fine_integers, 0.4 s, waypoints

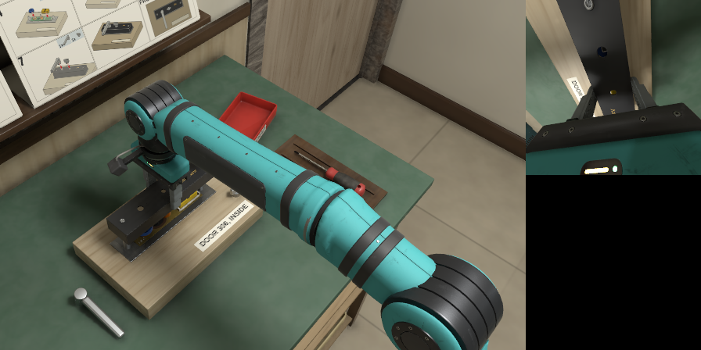R 822 14 126, 0 0 -100, 100 7 0, 58. Base. Camera 250 427 992, 41 -52 -75, -72 -69 8
82208,1402,12561,-21441,-22937,33,5784,0,0,0

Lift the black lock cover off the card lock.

79868,1173,17378,-21438,-22934,23,4780,4,-4,0
